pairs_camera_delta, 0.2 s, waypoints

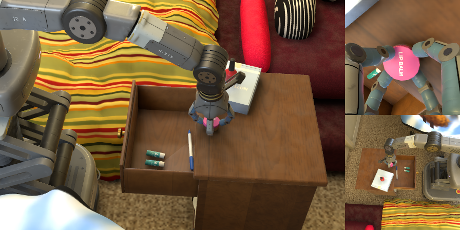R 97 15 1326, 7 52 85, -13 85 -51, 31, tips 0 -20 121, 24 0 122, 0 24 122, -26 0 123. Camera 1126, 2 -69 -73

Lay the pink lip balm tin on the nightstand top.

position x=+0 y=+0 z=+0 grip=-15 thumb thumb_x=+0 thumb_y=+4 thumb_z=-1 index index_x=-9 index_y=+0 index_z=-3 middle middle_x=+0 middle_y=-9 middle_z=-3 ring ring_x=+10 ring_y=+0 ring_z=-3
